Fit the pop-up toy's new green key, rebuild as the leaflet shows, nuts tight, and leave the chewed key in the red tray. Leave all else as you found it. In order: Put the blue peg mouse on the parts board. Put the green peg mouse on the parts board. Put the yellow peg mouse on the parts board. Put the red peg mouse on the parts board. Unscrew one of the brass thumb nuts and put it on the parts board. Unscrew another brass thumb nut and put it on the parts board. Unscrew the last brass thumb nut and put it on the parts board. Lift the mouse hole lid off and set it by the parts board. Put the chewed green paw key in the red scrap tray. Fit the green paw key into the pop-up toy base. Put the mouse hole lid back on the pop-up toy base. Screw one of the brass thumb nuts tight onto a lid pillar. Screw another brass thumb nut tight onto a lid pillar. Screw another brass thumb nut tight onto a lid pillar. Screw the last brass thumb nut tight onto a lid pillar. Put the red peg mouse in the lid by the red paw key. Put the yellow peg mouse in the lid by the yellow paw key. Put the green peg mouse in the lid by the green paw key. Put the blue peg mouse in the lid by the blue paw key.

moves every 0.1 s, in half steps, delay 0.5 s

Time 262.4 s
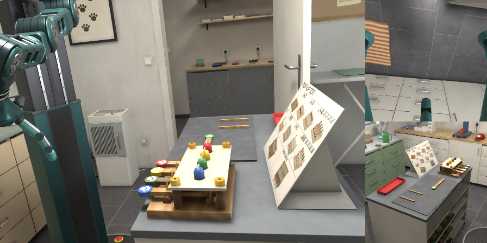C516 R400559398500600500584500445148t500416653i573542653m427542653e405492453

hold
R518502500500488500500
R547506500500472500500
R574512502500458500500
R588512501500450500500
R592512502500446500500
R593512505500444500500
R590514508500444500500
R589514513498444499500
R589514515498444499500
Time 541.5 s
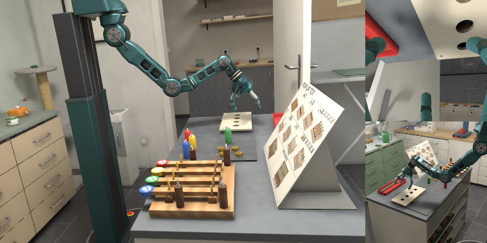C516 R571590612527588540438484577120t500432652i560534653m441534653e482558603

R499500498
hold
hold
hold
R498524501
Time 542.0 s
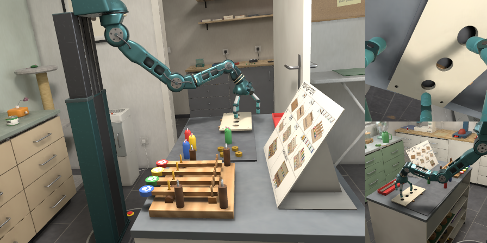C516 R567602617500600500402500521120t500432652i560534653m441534653e486555612

R496546501
R496544501500502500500
R499526503t500504500i498499500m502499500
R500512500t500510500i493496500m506496500
Rt500513500i490494500m510494500
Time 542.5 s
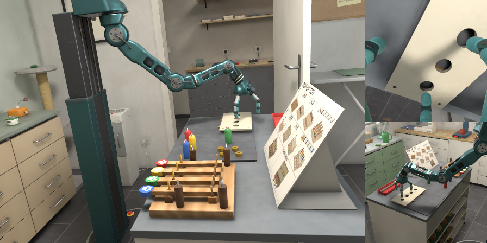C516 R567602616500600500402500520120t500432652i560534653m441534653e485555612

R500500500t500509500i490494500m510494500
Rt500505500i490494500m510494500
Rt500502500i501501500m499501500
Rt500504500
Rt500506500
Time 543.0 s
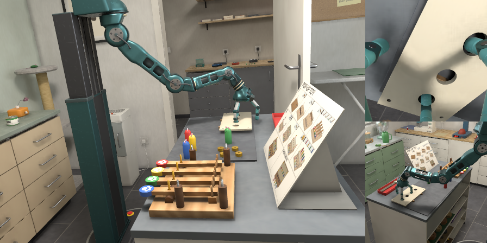C516 R567610617500600500402500521111t500438652i556532653m444532653e484556612

Rt500507500
Rt500510500
Rt500511500
Rt500501500i496497500m504498500
Rt500505499i487492500m513492500
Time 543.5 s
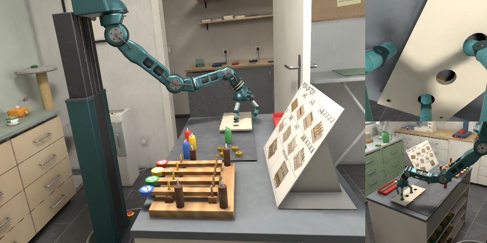C516 R567610617500600500402500521100t500447652i553531653m448530653e484556612

Rt500510497i478487498m522487498
Rt500514497i478487498m522487498
hold
Rt500512497
Ri479487498m521487497
Ri479487498m521487497
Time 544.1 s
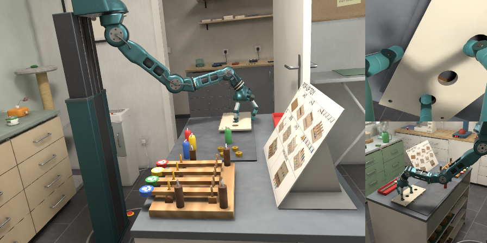C516 R567610617500600500402500521091t500456652i551530653m450529653e484556612

R500496500i479487498m521487497
R498478501
R491458505500498500500
R470446524500492500500
R446446543500484500500i479487498m520487498
R427460557500480500500i479486498m520487498
R418474562501478502500i479486498m520486498
R417482563499476503500i480486498m520486498
R419484564499474503500i480486498m520486498
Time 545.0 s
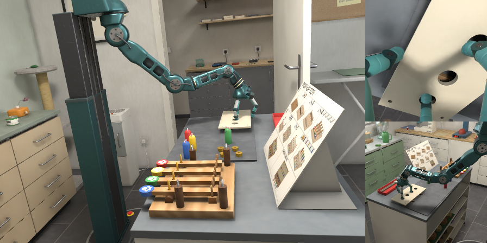C516 R566606617500600500402500520089t500458652i551529653m450529653e484556612

R417486565501476502500i480486498m520486498
R417486565501476502500i480486498m520486498
R417486565499476503500i480486498m520486498
R417486565499476503500i480486498m520486498
R417486565501476502500i480486498m520486498
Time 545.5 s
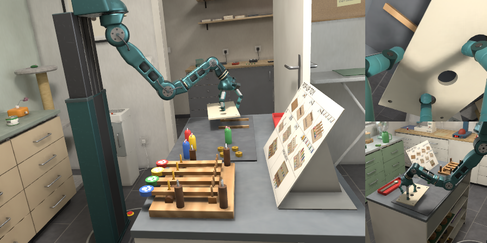C516 R548596631501600500400501503089t500458652i551529653m450529653e472565617

R417486565501476502500t500511498i480486498m520486498
R417486565501476502500i480485498m520486498
R417486565499476503500i480485497m520485497
R417484565499476503500i480485497m520485497
R417484565501476502500i480485497m520485497
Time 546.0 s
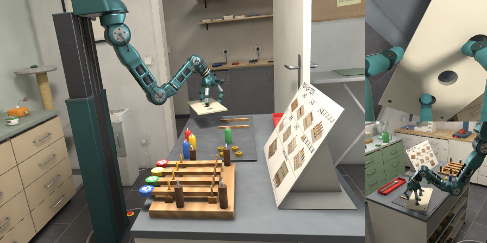C516 R527593648501600500402501481089t500458652i551529653m450529653e459571621

R417484565501476502500i481485497m519485497
R419484564501476502500i481485498m519485498
R419484564501476502500i481485498m519485498
R419486564501476502500i481485498m519485498
R419486564499476503500i481485497m519485497
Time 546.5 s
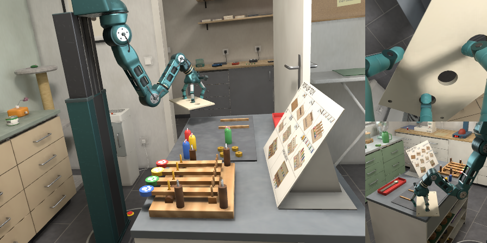C516 R505589665501600500408501460089t500458652i551529653m450529653e450574625

R419484564499476503500i481484497m519485497
R417484565501476502500i481484497m519484497
R417484563500476500500i481484498m519484498
R418484562500476500500i481484498m519484498
R426486559501478502500i481484497m519484497
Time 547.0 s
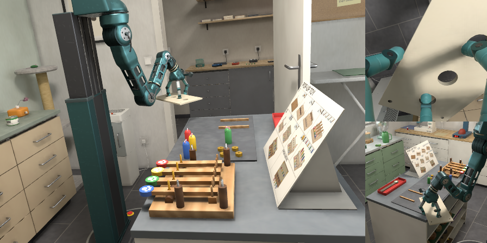C516 R484585682501600500419501441089t500458652i551529653m450529653e443574631

R452490537501486502500i481484497m519484497
R481496513i481484497m519484497
R500498500i482484497m519484497
Ri482484497m519484497
Ri482484497m518484497
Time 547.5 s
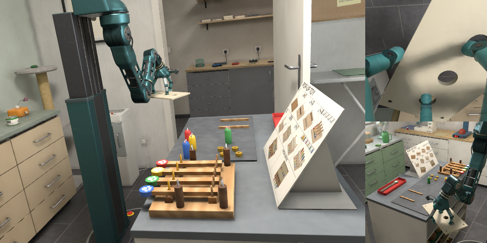C516 R462581699501600500434500425089t500458652i551529653m450529653e437571641

Ri482483498m518484498
Ri482483498m518483497 B500500499
Ri482483498m518483497 B500500495
Ri482483498m518483497 B500500490
Ri482483498m518483497 B500500484
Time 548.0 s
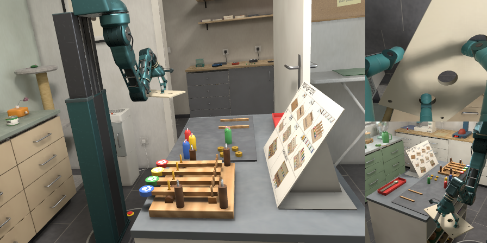C516 R456580704500600500439500421089t500458652i551529652m450529653e435570644

Ri482483498m518483497 B500500479
Ri482483498m518483497 B500500473
Ri482483498m518483497 B500500468
Ri482483498m518483497 B500500463
Ri482483498m517483497 B500500459
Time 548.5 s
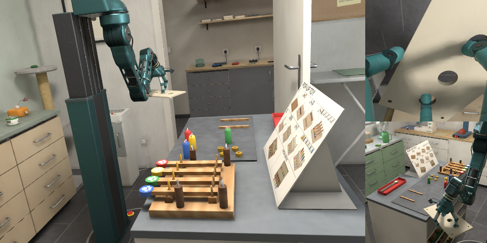C516 R457580703500600500438500422089t500458652i551529652m450529653e435570644

R501498497i483483498m517483497 B500500454
Ri483483498m517483497 B500500449
Ri483483498m517483498 B499500445
Ri483483498m517483498 B499500440
Ri483483498m517483498 B500500436
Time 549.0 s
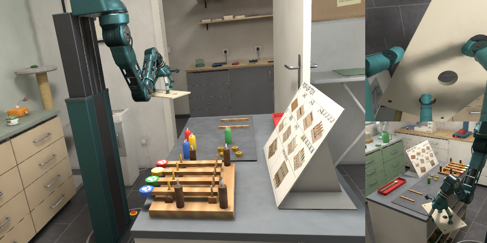C516 R467580697500600500430500429089t500458652i551529652m450529653e439570640

Ri483483498m517483498 B500500432
R502500499t500512497i483483498m517483498 B500500430
Ri483483498m517483498 B499500427
Ri483483498m517483498 B499500423
Ri483483498m517483498 B499500420
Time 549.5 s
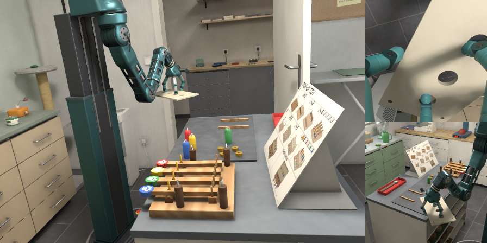C516 R483580684500600500418500443089t500458652i551529652m450529652e445570634

Ri483483498m517483498 B500500418
Ri483483498m517483498 B500500416
R501498498i483483498m517483498 B500500414
Ri484483498m516483498 B499500412
Ri484483498m516483498 B499500412
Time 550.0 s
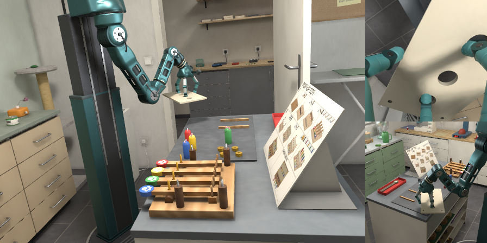C516 R499581664500600500407500464089t500458652i551529652m450529652e450570623

Ri484483498m516483498 B500500411
Ri484483498m516483498 B500500410
Ri484483498m516483498 B499500410
Ri484483498m516483498 B499500410
Ri484483498m516483498 B500500411
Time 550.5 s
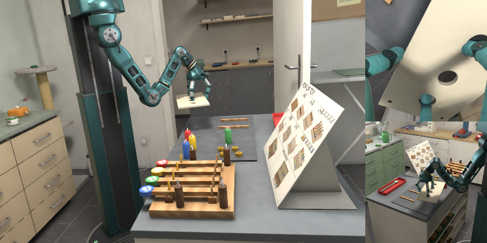C516 R512581630500600500400500497089t500458652i551529652m450529652e453570608

Rt500513497i484483498m516483498 B500500412
Ri484483498m516483498 B500499413
Ri484483498m516483498 B499499414
Ri484483498m516483498 B499499416
Ri484483498m516483498 B499499418
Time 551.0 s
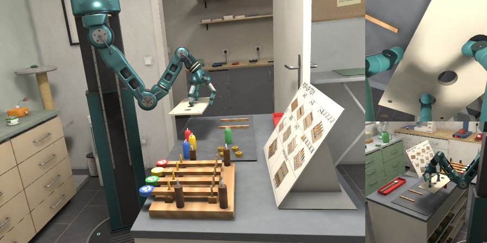C516 R514581594500600500404500529089t500458652i551529652m450529652e451570593

Ri484483498m516482498 B500499421
Ri485482498m515482498 B500499425
Ri485482498m515482498 B500499427
Ri485482498m515482498 B499499430
Ri485482498m515482498 B499499434
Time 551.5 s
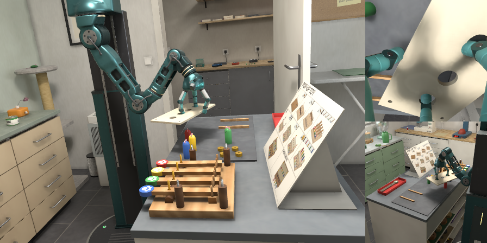C516 R504581561500600500418500558089t500458652i551529652m450529652e444570580

Ri485482498m515482498 B499499438
Ri485482498m515482498 B500499442
Ri485482498m515482498 B500499446
Ri485482498m515482498 B500499451
R501498501i485482498m515482498 B499499455
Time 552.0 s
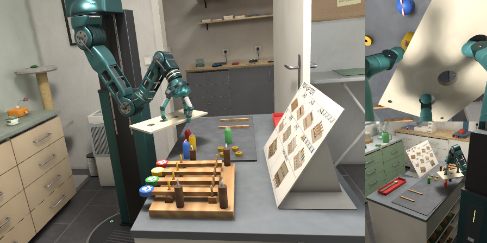C516 R488581536500600500437500578089t500458652i551529652m450529652e435570571

Ri485482498m515482498 B499499461
Ri485482498m515482498 B499499465
Ri485482498m515482498 B500499470
Ri485482498m515482498 B500499475
Ri486482498m515482498 B499499481
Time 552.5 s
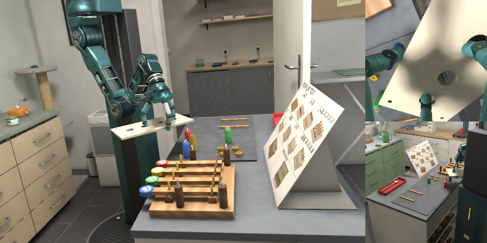C516 R471581520500600500455500589089t500458652i551529652m450529652e427570565

Ri486482498m514482498 B499499487
Ri486482498m514482498 B500499491
Ri486482498m514482498
R500500500t500514497i486482498m514482498 B504499505
Ri486482498m514482498 B511499514
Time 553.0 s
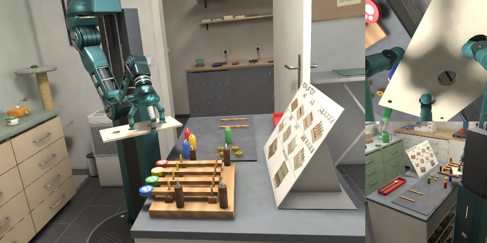C516 R461580513500600500466500594089t500458652i551529652m450529652e422570563

Ri486482498m514482498 B520500525
R498500499502498501500i486482498m514482498 B529500538
Ri486482498m514482498 B537501549
Ri486482498m514482498 B543502559
Ri486482498m514482498 B550504567
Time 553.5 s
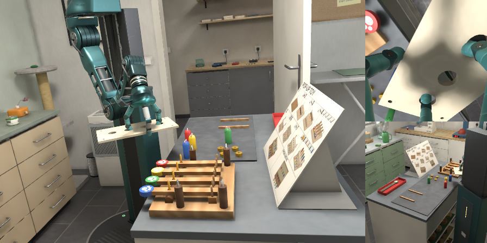C516 R458580512500600500469500595089t500458652i551529652m450529652e420570562

R501498499i486482498m514482498 B556505572
Ri486482498m514482498 B562505574
Ri486482498m514482498 B566506577
Ri486482498m514482498 B570507580
Ri486482498m514482498 B572508582
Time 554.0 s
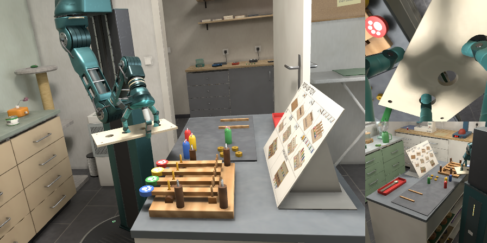C516 R458581505500600500458500591089t500458652i551529652m450529652e415570552

Ri486482498m514482498 B574508580
Ri486482498m514482498 B575508580
Ri486482498m514482498 B574507577
Ri486482498m514482498 B573507574
Ri486482498m514482498 B571507572
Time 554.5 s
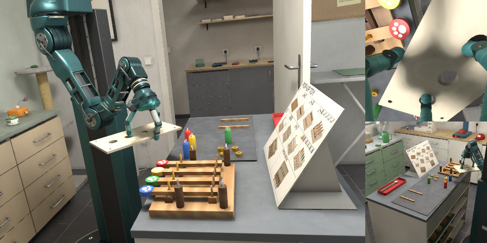C516 R463580495500600500436500577089t500458652i551529652m450529652e410569529

Ri486482498m514482498 B568506569
Ri486482498m514482498 B564506563
Ri486482498m514482498 B558505558
Ri486482498m514482498 B553504552
Ri486482498m514482498 B547504546
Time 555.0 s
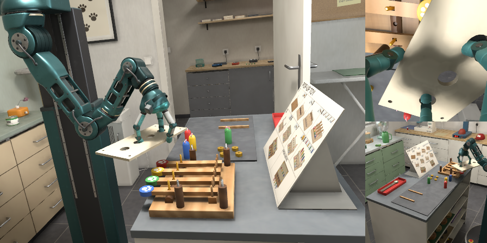C516 R472580484500600500417500555089t500458652i551529652m450529652e412569501

Ri486482498m514482498 B540503539
Ri486482498m514482498 B533503530
Ri486482498m514482498 B525502520
R498498502i486482498m514482498 B517502511
Ri486482498m514482498 B508502502
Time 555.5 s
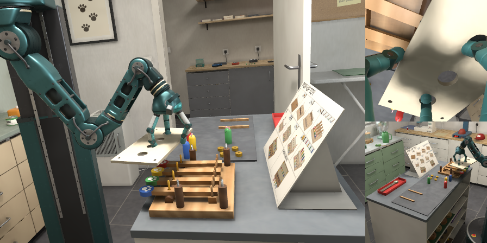C516 R482581477500600500406500534089t500458652i551529652m450529652e419569479

Ri486482498m514482498
R498498502i486482498m514482498
Ri486482498m514482498
Ri486482498m514482498
Ri486482498m514482498
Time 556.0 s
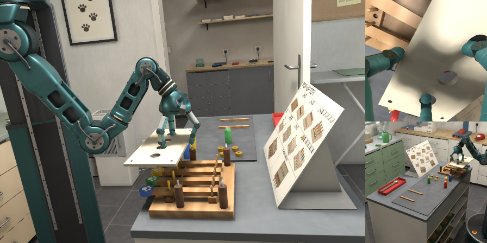C516 R488581474500600500402500522089t500458652i551529652m450529652e425569468

Ri486482498m514482498
Ri486482498m514482498
Ri486482498m514482498
Ri486482498m514482498
Ri486482498m514482498
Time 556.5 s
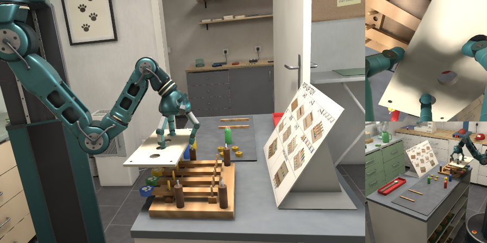C516 R488580473500600500403500523089t500458652i551529652m450529652e425570468

Ri486482498m514482498 B500500500 E503500
Ri486482498m514482498 E518500
Ri486482498m514482498 E545500
Ri486482498m514482498 E579500
Ri486482498m514482498 E611500
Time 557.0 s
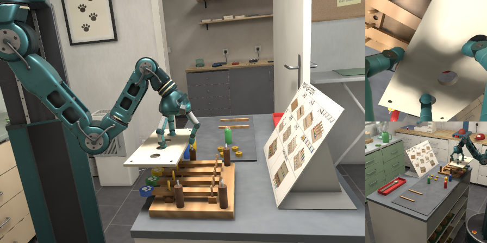C516 R488581473500600500403500522089t500458652i551529652m450529652e425570468

Ri486482498m514482498 E635500
Ri486482498m514482498 E649500
Ri486482498m514482498 E651500
Rt500513497i486482498m514482498 E641500
Ri486482498m514482498 E619500
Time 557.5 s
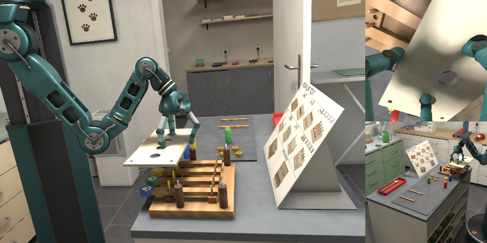C516 R488580474500600500403500522089t500458652i551529652m450529652e425570468

Ri486482498m514482498 E587500
Ri486482498m514482498 E551500
Ri486482498m514482498
Ri486482498m514482498
Ri486482498m514482498
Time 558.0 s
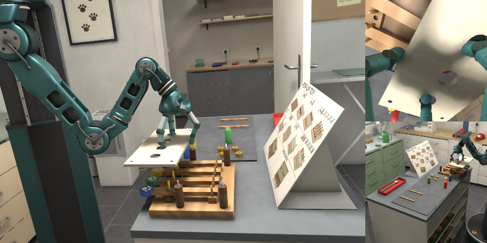C516 R488581473500600500403500522089t500458652i551529652m450529652e425570468

Ri486482498m514482498
Ri486482498m514482498
Ri486482498m514482498
R503502503i486482498m514482498
R519510515500494500500i486482498m514482498
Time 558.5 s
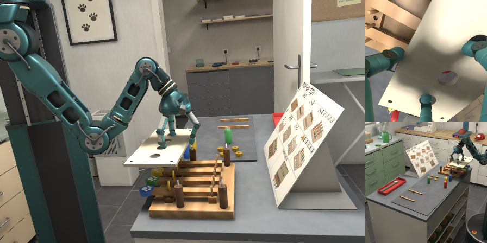C516 R488581473500600500403500522089t500458652i551529652m450529652e425570468

R532518524500490500500i486482498m514482498
R524512518i486482498m514482498
R509504508i486482498m514482498
Ri486482498m514482498
Ri486482498m514482498
Ri486482498m514482498
Ri486482498m514482498
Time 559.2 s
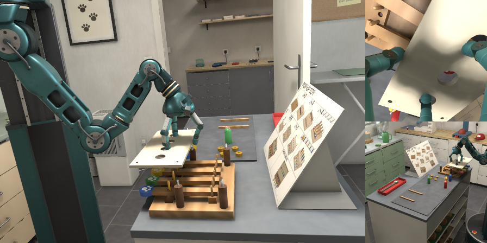C516 R491583476500600500402500519089t500458652i551529652m450529652e426569469

Ri486482498m514482498
R499498498i486482498m514482498
Ri486482498m514482498
Ri486482498m514482498
Ri486482498m514482498
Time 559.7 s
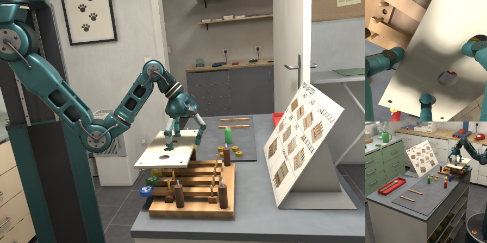C516 R492583477500600500402500518089t500458652i551529652m450529652e426569469

Ri486482498m514482498
R519496488i486482498m514482498
R549488468i486482498m514482498
R571484453i486482498m514482498
R580482446i486482498m514482498
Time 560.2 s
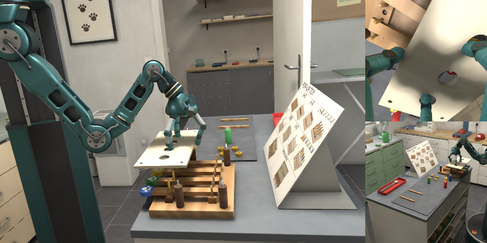C516 R492583477500600500402500518089t500458652i551529652m450529652e426569469

R580492446498500501500i486482498m514482498
R577504449i486482498m514482498
R556522464i486482498m514482498
R530536481i486482498m514482498
R506534494i486482498m514482498
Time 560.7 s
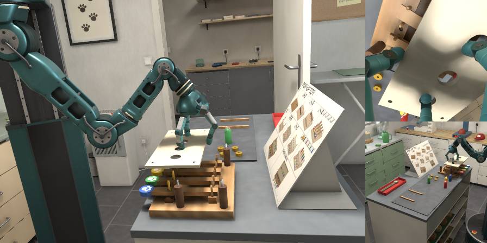C516 R503581470499600500402499518089t500458652i551529652m450529652e433565467

R498516499500500500500i486482498m514482498
R498502501i486482498m514482498
Ri486482498m514482498
Ri486482498m514482498
R501506502i486482498m514482498
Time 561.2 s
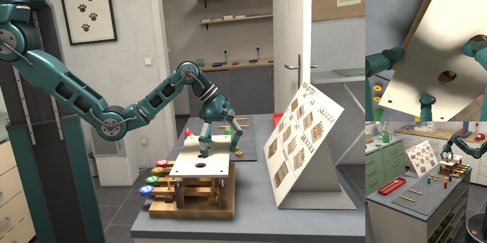C516 R517586460499600500402499518089t500458652i551529652m450529652e442558462

R501516502i486482498m514482498
R500518500i486482498m514482498
Ri486482498m514482498
Ri486482498m514482498
Ri486482498m514482498
Ri486482498m514482498
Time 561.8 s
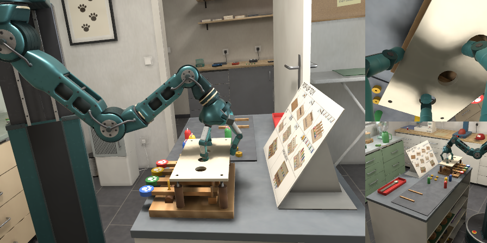C516 R517588460499600500402499518089t500458652i551529652m450529652e441559462

R500504500i486482498m514482498
R500512500i486482498m514482498
R500516500i486482498m514482498
R500514500i486482498m514482498
R500510500i486482498m514482498
Ri486482498m514482498
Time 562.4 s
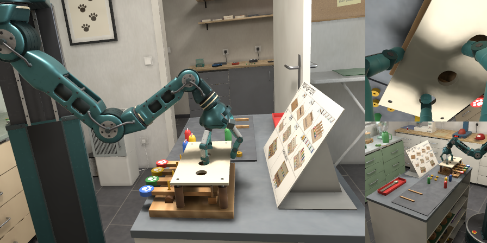C516 R517590460499600500402499518089t500458652i551529652m450529652e440560462

Ri486482498m514482498
Ri486482498m514482498
Ri485485498m515484498
R500502500500500500500t500506499i493492500m507492500
Rt500499500i500500501m500500501
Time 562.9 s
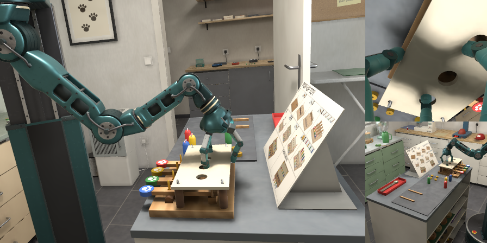C516 R517593460499600500402499518089t500458652i551529652m450529652e439560462

Ri501500500m499500500
Rt500498500i501501500m499501500
Rt500498500i501501500m499501500
Rt500497500i502501500m498501500
Rt500486500i508505500m492505500
Rt500479501i512507500m487507500
Rt500480501
Rt500491500i501501500m498501500
R501472502502502499500t500513500i492495500m509495500
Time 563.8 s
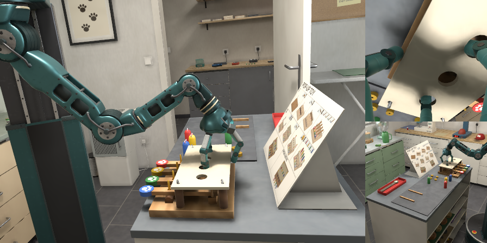C516 R517594460499600500402499518094t500456652i553531652m448530653e439560462

R501428504502504499500t500517500i490494500
R509408529518516499500t500510500i490494500m509495500
R518420566541536498500t500500499i490494500m509495500
R528436592558554499500t500496500i490494500m510495500
R535444602565562501500t500499500i490494500m510494500
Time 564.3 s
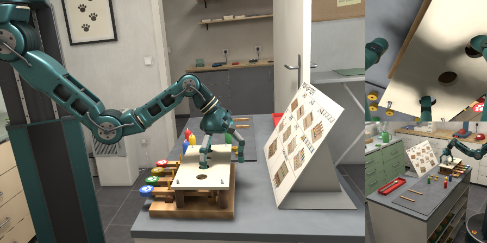C516 R517594460499600500402499518126t500433653i564537653m436537653e439561462

R544446602570566502500t500504500i490494500m510494500
R548442596572568503500t500507500i490494500m510494500
R555438586573572507500t500509500i490494500m510494500
R561434576574576511500t500512500i489494500m511494500
R565434564576580515500t500512500i489494500m511494500
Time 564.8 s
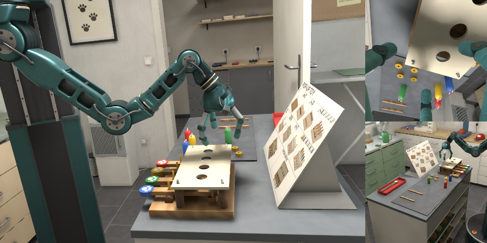C516 R521575473504597525409493540095t500446653i549528653m451528653e447553463

R567438549576580517500t500513500i489494500m511494500
R566444530575582521500t500513500i495497500m505497500
R563454516575582525500t500506500i496497500m505497500
R557464503573584528500t500506500
R551478491570584531500t500504498i492496497m508496497
